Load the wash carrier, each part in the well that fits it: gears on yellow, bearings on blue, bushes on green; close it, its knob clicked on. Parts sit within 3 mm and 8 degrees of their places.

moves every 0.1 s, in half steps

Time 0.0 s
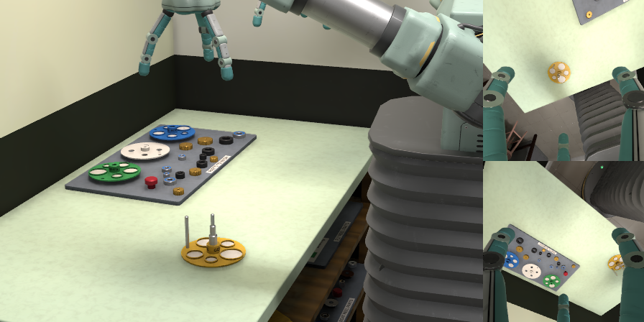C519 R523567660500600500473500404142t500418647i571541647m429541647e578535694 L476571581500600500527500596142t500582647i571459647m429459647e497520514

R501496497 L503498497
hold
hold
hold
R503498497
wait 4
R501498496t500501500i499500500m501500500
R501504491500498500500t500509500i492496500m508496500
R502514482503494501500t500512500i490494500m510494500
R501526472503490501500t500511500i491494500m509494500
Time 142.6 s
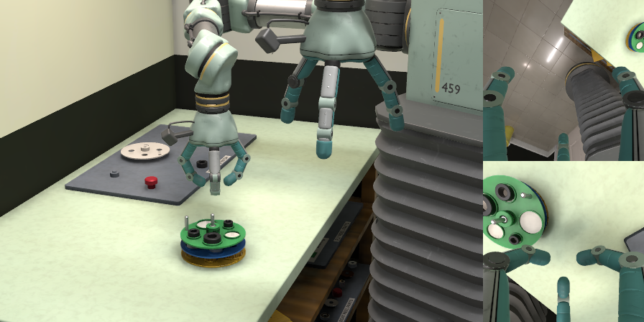C519 R483632595500600500498500600040t500472633i524514632m476514633e483561662 L526571494500600500430500572142t500582647i571459647m429459647e595520479

R503510644500552500500
R505510643500552500500
R504508641500552500500
R504508639503552501500e600510611
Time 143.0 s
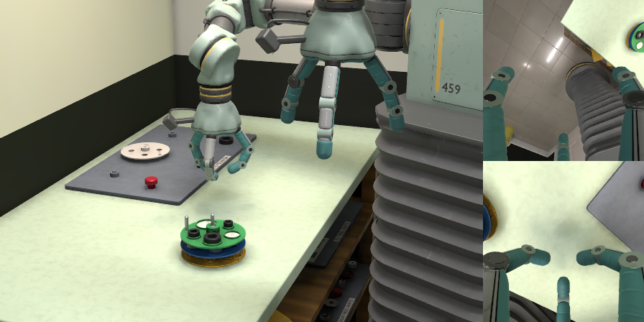C519 R483634614500600499522501597040t500472633i524514632m476514633e496563683 L526571494500600500430500572142t500582647i571459647m429459647e595520479

R503508637503552501500e602512599
R502508635502552499500e609518595
R504508635500550500500e612514585
R502510635500550500500e610512573
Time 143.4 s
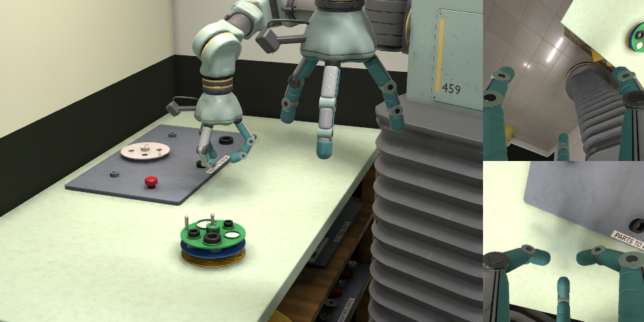C519 R484635636500600500549500587040t500472633i524514632m476514633e514565699 L526571494500600500430500572142t500582647i571459647m429459647e595520479

R503510637500550500500e611508566
R503510637502552499500e605508555
R504508639502552499500
R504508639503552501500
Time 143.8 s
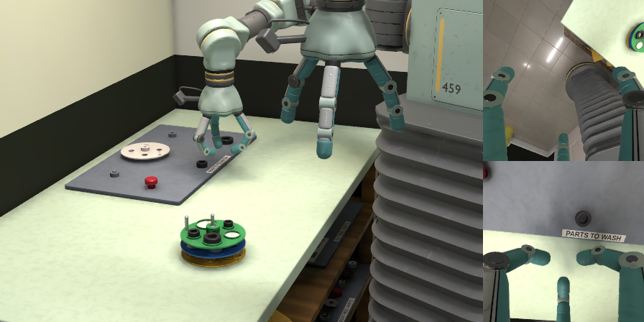C519 R484637660501600500573500568040t500472633i524514632m476514633e531566708 L526571494500600500430500572142t500582647i571459647m429459647e594520479

R503510644501552502500
R504510645501552502500e581508524
R503510648500552500500e575510519
R503510648500550500500e560506514
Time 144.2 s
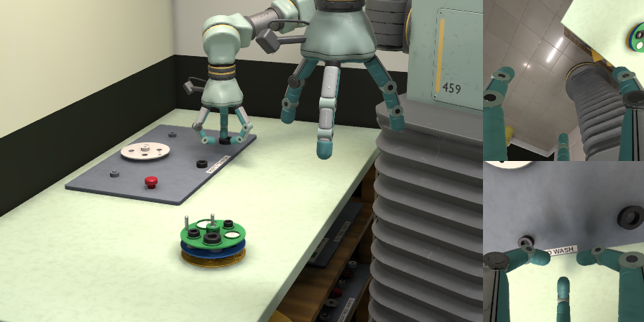C519 R484639683500600499589500545040t500472633i524514632m476514633e546567713 L526571494500600500430500572142t500582647i571459647m429459647e594521479

R504508645502548499500e548504510
R504508635503542501500e539506507
R504506618503536501500
R504504588501526502500
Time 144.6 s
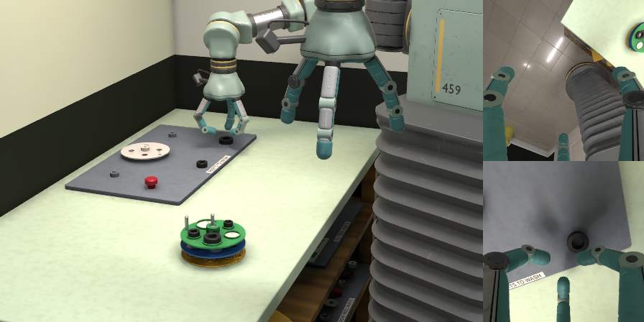C519 R485641703500600500597500524040t500472633i524514632m476514633e553568714 L526571494500600500430500572142t500582647i571459647m429459647e594521479

R503502561500518500500
R502500533
R502498516
hold
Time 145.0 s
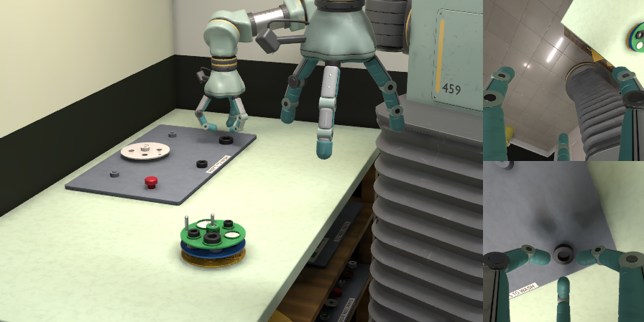C519 R485642709500600500598500518040t500472633i524514632m476514633e554568714 L526571494500600500430500572142t500582647i571459647m429459647e594521479

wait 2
R502504499
R502512499
R502520499
R502524499
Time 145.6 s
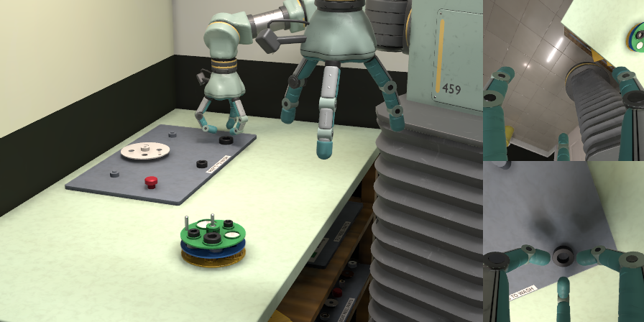C519 R485643709500600500598500518040t500472633i524514632m476514633e554569714 L526571494500600500430500572142t500582647i571459647m429459647e594521479

R503522501
R503518501t500506500i497498500m504498500
R503512501i496498500
R504508499t500506500i496498500m504498500
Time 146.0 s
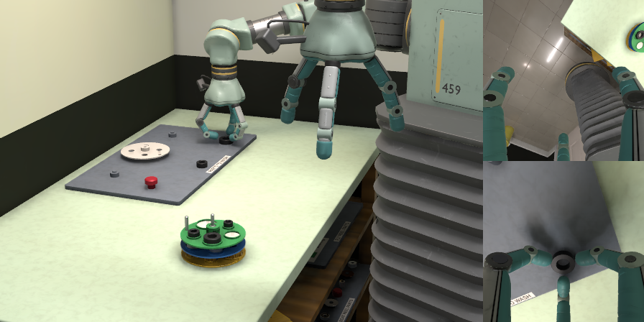C519 R485647709500600500598500518034t500476633i522513632m478513633e553570714 L526571494500600500430500572142t500582647i571459647m429459647e594521479

Ri496498500m504497500
Rt500498500i499500500m500499500
Rt500500499i497498499m503498499
R502496499t500501498i496498497m504498497
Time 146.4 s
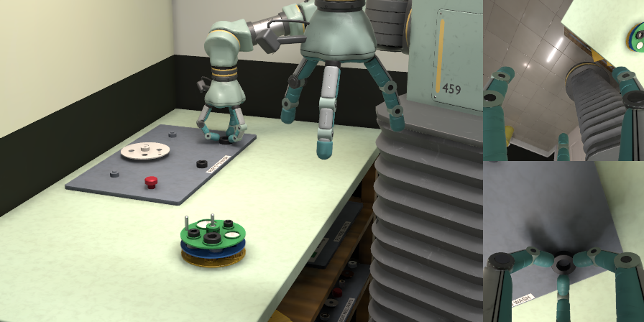C519 R485648709500600500598500518030t500477632i520511632m480511632e553571714 L526571494500600500430500572142t500582647i571459647m429459647e594521479

R501488496i496498498
R502480487t500503499i495498498m505498498e496498499
R502472459500506500500i495497498m505497498e496498499
R501472427500512500500e489502498
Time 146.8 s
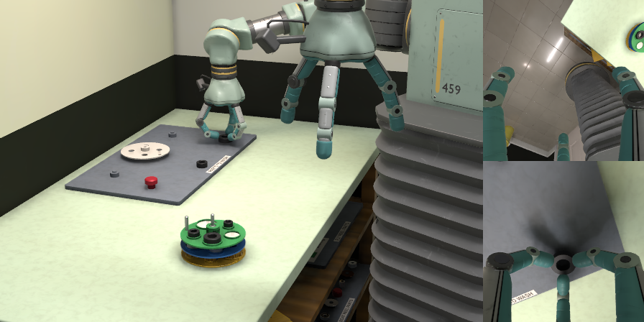C519 R485646707500600500598500518029t500477632i519511632m481511632e553570714 L526571494500600500430500572142t500582647i571459647m429459647e594521479

R500476394500520500500e477506496
R500480370500524500500t500504498e468516493
R500482360500528500500
R501484355500530500500
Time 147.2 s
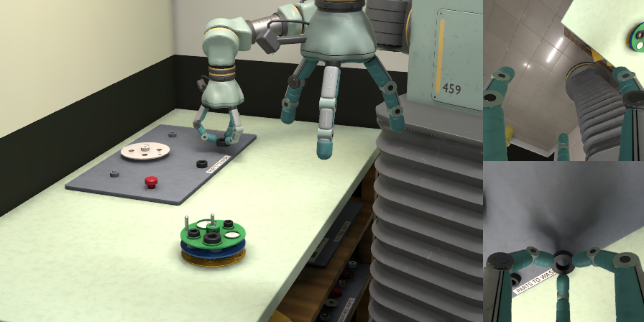C519 R484643689500600500600500506028t500477632i519511632m481510632e550572713 L526571494500600500430500572142t500582647i571459647m429459647e594521479

R500484353500532500500
R500486353500532500500e421520476
R500484353500534500500e409522467
R500484353500534500500
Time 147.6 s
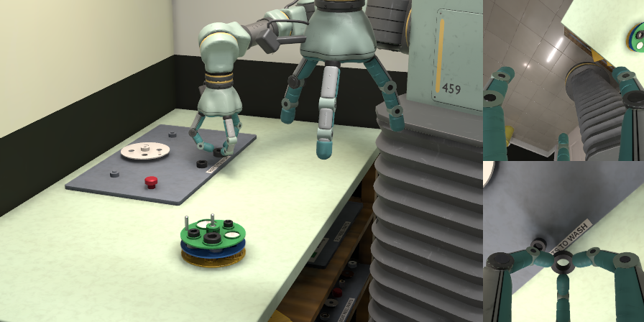C519 R483641666500600500599500489028t500477632i519511632m481510633e538575710 L526571494500600500430500572142t500582647i571459647m429459647e594521479

R500484353498534501500
R500484353498534501500
R500484353498536501500
R500484353500536500500e366452419
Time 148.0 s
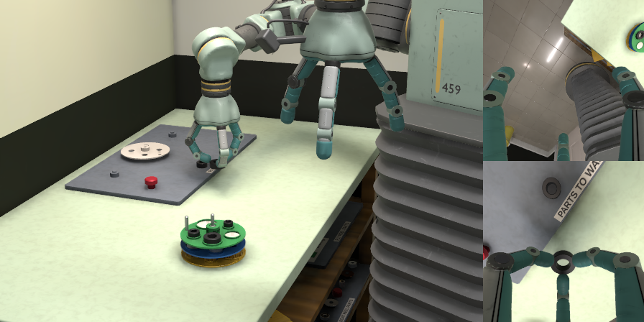C519 R482639643500600500596500471028t500477632i519511632m481510633e521575702 L526571494500600500430500572142t500582647i571459647m429459647e594521479

R500484353500536500500e363434405
R502484353500536500500i494497497m506497497e366424389
R502486353498536501500t500505497i494496496m507497496e375430377
R502486353498534501500i493496496m508496496e385438365
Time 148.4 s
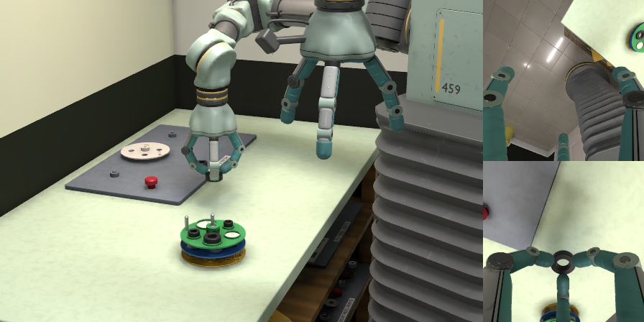C519 R481637620500600501589500454028t500477632i519511632m481510632e499565687 L526571494500600500430500572142t500582647i571459647m429459647e594520479

R502486353498534501500e398448358
R502484353498534501500
R502484353497532499500t500504498i495497497m505497497
R501486355497530499500
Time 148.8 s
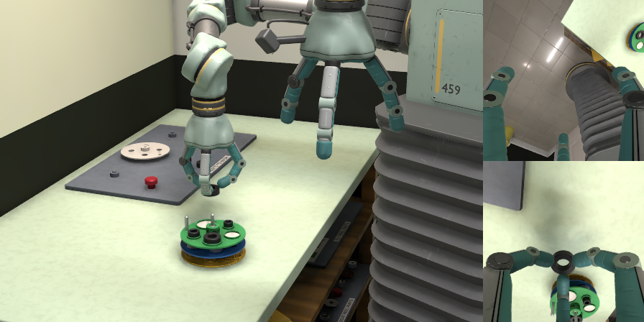C519 R480635597500600501579501438028t500477632i519511632m481510633e484557665 L526571494500600500430500572142t500582647i571459647m429459647e595520479

R501490368497526499500
R501492385498522501500
R503500416
R504504445500508500500
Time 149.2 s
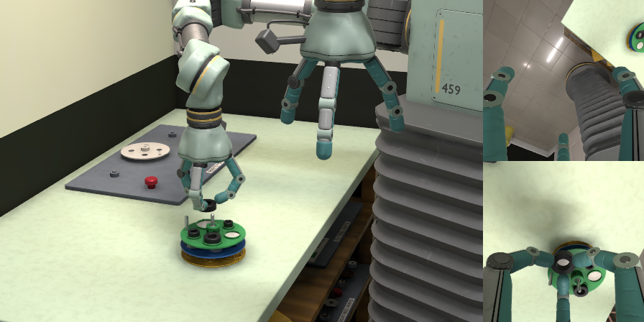C519 R480634578500600500570500429028t500477632i519511632m481510633e477555646 L526572493500600500430500572142t500582647i571459647m429459647e595520479

R504506471500504500500
hold
hold
hold
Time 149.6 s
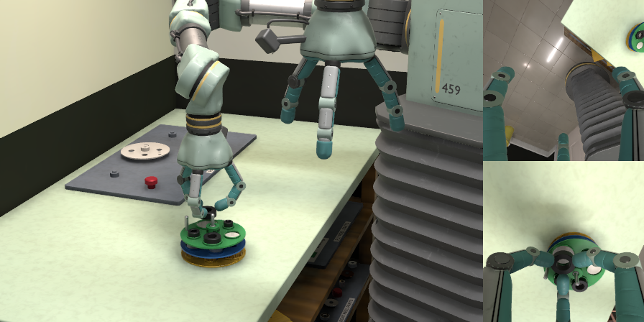C519 R480636575500600500569500428028t500477632i519511632m481510633e476556642 L526571494500600500430500572142t500582647i571459647m429459647e595520479

hold
R502502499
R502508499
R502512499
R503514501
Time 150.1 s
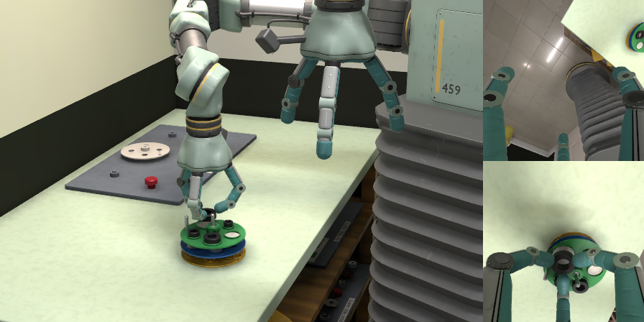C519 R480637574500600500569500428028t500477632i519511632m481510633e476556642 L526571494500600500430500572142t500582647i571459647m429459647e595520479

R503514501
R503512501t500503498i497498498m504498497
Rt500501499i499499499m501499499
R502504499t500499500i501500500m499500500
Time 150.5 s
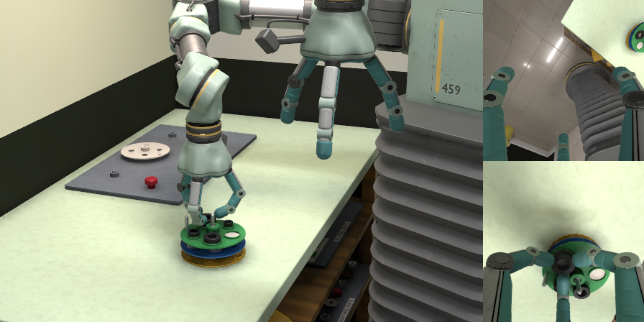C519 R480639574500600500569500428028t500477632i519511632m481511632e476558641 L526571494500600500430500572142t500582647i571459647m429459647e595520479

Rt500498500i502501500m498501500
R504498501t500496500i503502500m497502500
R503488503t500497500
R503478509m498502500
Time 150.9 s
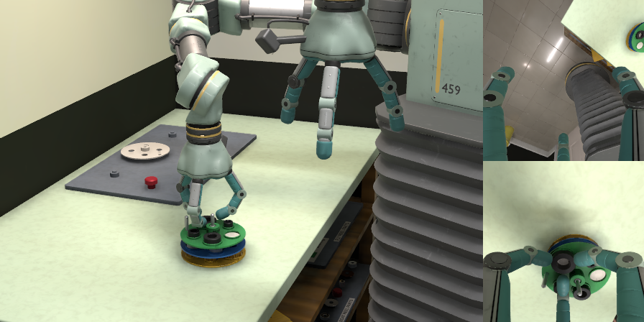C519 R480639574500600500569500428034t500474632i521512632m478512633e476558641 L526571494500600500430500572142t500582647i571459647m429459647e595520479

R499470532500496500500i501501500
R497470561500492500500t500502500m501500500
R494480596500484500500t500504500i497498499m504498499
R492492620500478500500t500503500i498499500m503499500
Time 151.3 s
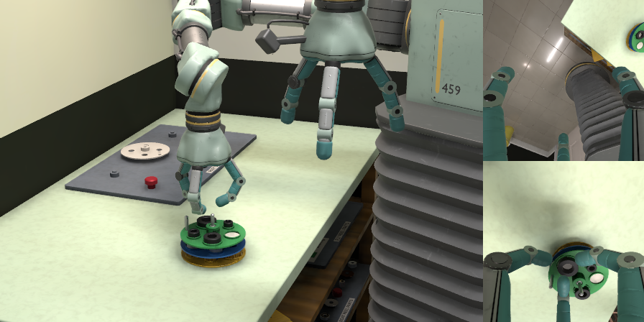C519 R479636582500600500572500430034t500475632i522513632m479512632e478556650 L526571493500600500430500572142t500582647i571459647m429459647e595520479

R491502633500472500500i497499499m502499499
R490506638500470500500i499500501m500500501
R491508639500468500500t500501499i498499499m502498499
R492508641501466502500t500499500i501500500m499500500
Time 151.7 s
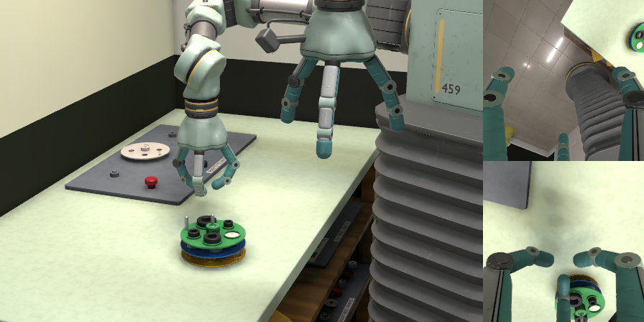C519 R477636603500600499582499442030t500477632i520512632m480511632e487559671 L526571494500600500430500572142t500582647i571459647m429459647e595520479

R492508641501466502500t500500501i500500501m500500501
R492508641503466501500i501500501m499501501
R491508639502464499500e596542599
R489508640502464499500e599542592
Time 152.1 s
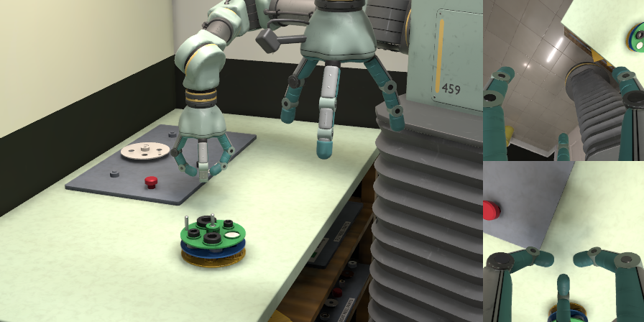C519 R476638625500600500591500458030t500477633i520512633m480511633e502565689 L526571494500600500430500572142t500582647i571459647m429459647e595521479

R489510640500464500500
R490510642500466500500
R492510641502466499500
R492508637503468501500
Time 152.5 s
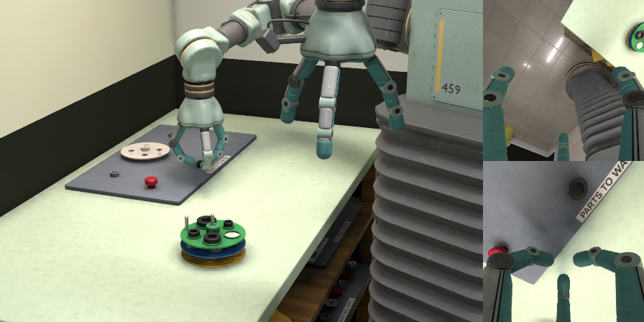C519 R474640647500600499597499476030t500477633i520511633m480512633e518571701 L526571494500600500430500572142t500582647i571459647m429459647e595521479

R492506624503472501500e567500537
R494504606501478502500e558502530
R495502579501484502500
R496500555
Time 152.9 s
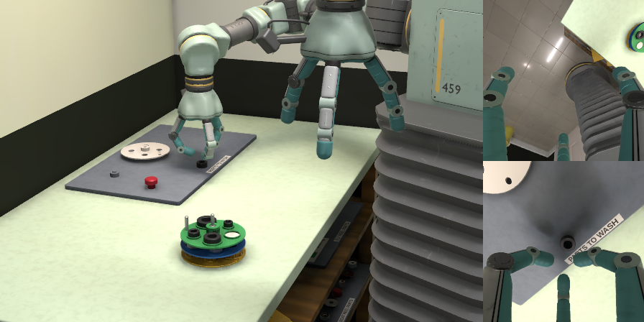C519 R473641663500600500599500488030t500477633i520511633m480512633e529571707 L526571494500600500430500572142t500582647i571459647m429459647e594521479

R498498530500494500500
hold
R502498506500498500500
hold
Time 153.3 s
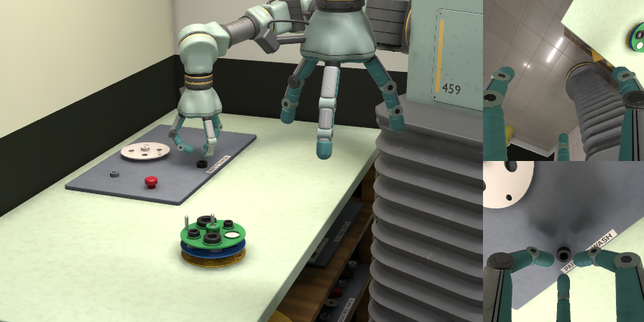C519 R472642668500600500600500491030t500477633i520511633m480512633e530570708 L526571494500600500430500572142t500582647i571459647m429459647e594521479

hold
R504504501
R504510499
R504518499
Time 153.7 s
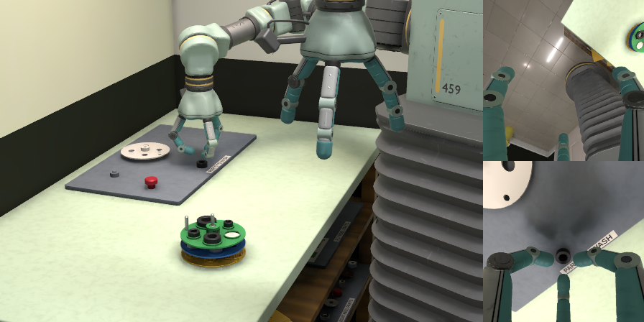C519 R473643669500600500600500491030t500477633i520511633m480512633e530571708 L526571494500600500430500572142t500582647i571459647m429459647e594521479

R502522499
R502522499
R502520499t500505500i496498500m504498500
R502514499m505497500
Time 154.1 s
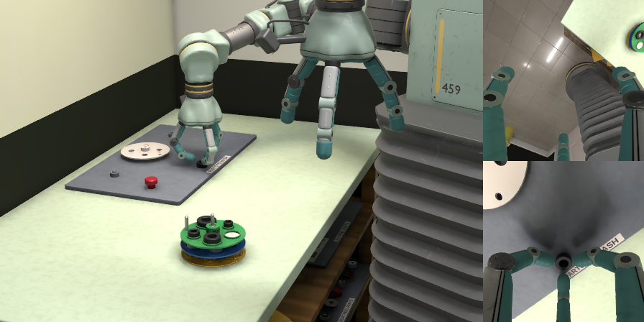C519 R472647669500600500600500491026t500479633i519511633m482511633e530571707 L526571494500600500430500572142t500582647i571459647m429459647e594521479

Rt500505500i495498500
R503502501t500504500i495497500m505497500
Rt500500499i498499499m502499499
Rt500502498i496497497m504497497
